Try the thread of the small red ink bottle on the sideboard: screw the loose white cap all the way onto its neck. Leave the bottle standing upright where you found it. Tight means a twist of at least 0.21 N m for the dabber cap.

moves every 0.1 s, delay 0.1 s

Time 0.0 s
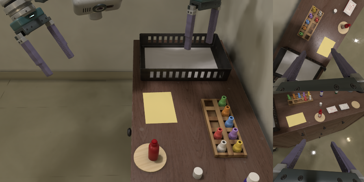C543 R450605386549583473458495409080e379583427 L544604409497598480419486443080e575564465

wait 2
Le499507499
Le497512496
Le497514496
Le497513496
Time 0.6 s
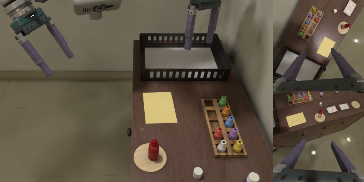C543 R450605386549583473458495409080e379583427 L544604409497598480419486443080e574567464

R502501499500500499482 L500502498500497501470
R506503496499501498500 L500504491498491502500
R512506493498502497500 L500508483496483504500
R517508491497503496500 L499511475494475506500
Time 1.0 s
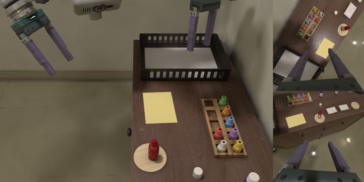C543 R452606385550582472457495410062e380584427 L544606406497597478426483434053e574569463

R522510489496503494500 L499514469492469508500
R525511488496504493500 L499515465491464510500
R527512488495504493500 L499515463490463512500
R527511488495504492500 L499514462490462514500
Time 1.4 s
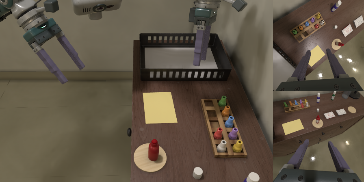C543 R461610380555576465453494412062e386590427 L544612394498594466464468412050e574567460

R528511488495504492500 L498514462490463515500
R527511488495504492500 L498513462489463516500
R528510488495504492500 L499512463489464518500
R527510488495504491500 L498512463489464520500
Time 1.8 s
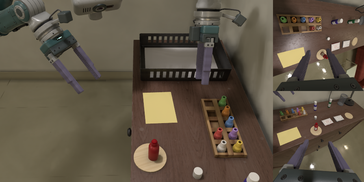C543 R472614376561567457447494415062e392596429 L544617379498588453517454413050e573571455

R527510488495504491500 L498511464490466520500
R527510487495504491500 L498510464490466521500
R528510487495504491500 L498510464490467522500e474538490
R528509488495504490500 L499510465489467524500e471536491
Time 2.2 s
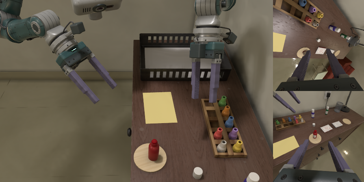C543 R483618371566556450442495418062e400601432 L543621365499581441565456438050e565585451

R527508488494504490500 L499509466489469525500e470532492
R527509488494504490500 L499508467489469526500
R526508489495504490500 L499507469490471525500
R524507491496504491500 L499506472491475524500
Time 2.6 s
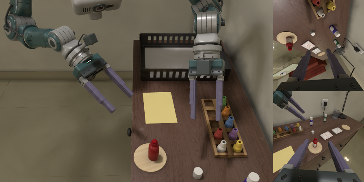C543 R493622366570543443438498422062e409605435 L543625353499572430594478476050e553596447

R520506493496503492500 L500505477492480520500
R515504494497502494500 L500503483494485516500
R509503496498501496500 L500502489496490510500
hold
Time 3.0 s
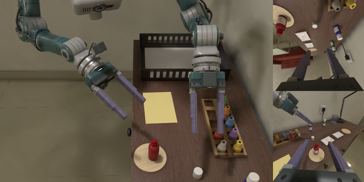C543 R500623364571535439435500424062e415606437 L542626345499566425600499498050e546601444

hold
R500500500
L499500500500500500500
hold
R500504500e503506503 L500504500e500505500
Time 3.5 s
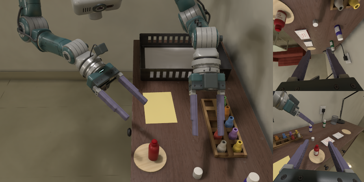C543 R500624363572534439435500424062e416606437 L542626345500565424600500500050e545601444

R500511500e503513503 L500511500e500511500
R500520501e502520502 L500520500e500519500
R500526500e500523501 L500526500e499523501
R500529500e500524501 L500528500e499525501
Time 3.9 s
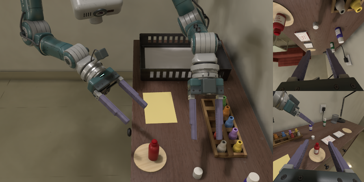C543 R500630363572535439435500424062e417613438 L542633345500565424600500500050e545607444

R500527500e500524501 L500526500e499524501
R500524500e500523500 L500525500e500523501
R500523500e500523500 L500524500e500523500
R500523500e500523500 L500523500e500523500
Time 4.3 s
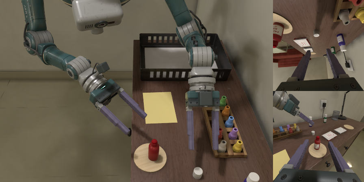C543 R500640363572534439435500424062e417622438 L542643345500565424600500500050e545616445

R500522500e500523500 L500522500e500523500
R500518500e500523500 L500518500e501522499
R500511500e499519499 L501511500e502518499
Re499510499
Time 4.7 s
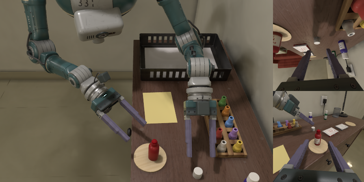C543 R500648364572534439435500424062e417630438 L542650345500565424600500500050e545625444

hold
hold
R500501500
hold
R501502499 L499502501
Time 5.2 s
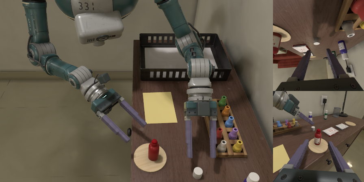C543 R500648363572534439435500424062e416631438 L543650345500565424600500500050e545625444

R507506494 L498508502
R514511489500500500497e520497496 L496514502500500500497
R523516482e531493492 L496521496
R528519479 L497523490
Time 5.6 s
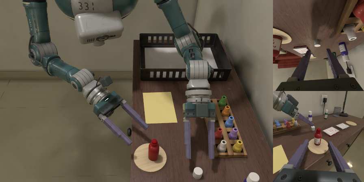C543 R503650361572534439435500424062e423629436 L542653345500565424600500500050e544626445

R527517479 L499520486500500500496
R521513483 L499515486500500500492
R515509488500500500487 L500510489
R509505492 L500507493
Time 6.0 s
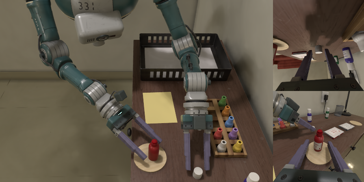C543 R513656353572534439435500424055e433623428 L541661340500565424600500500039e541626441

R504502495 L500503496
hold
L500500500
R500500500500500500460 L500500501500500500461
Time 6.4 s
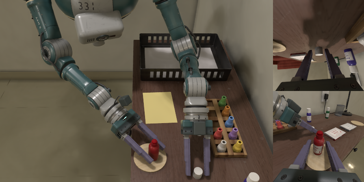C543 R515657352572534439435500424046e434621426 L541662339500565424600500500039e541626440

R500500500500500500460
R500501500500500500463 L501500500
hold
hold
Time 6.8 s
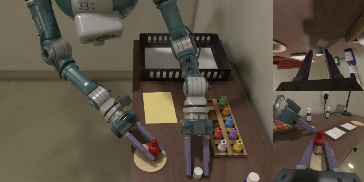C543 R515657352572534439435500424029e434621426 L541662339500565424600500500027e541626440

hold
hold
hold
L499492500
L497483501500501500500
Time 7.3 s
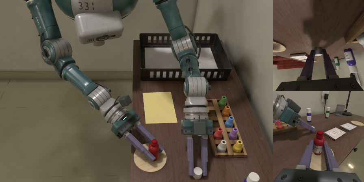C543 R515657352572534439435500424029e434621426 L541661339500565424600500500024e541626440

L493472503500503500500
L487467506500506500500
L479464510500508500500
L473464512500509500500
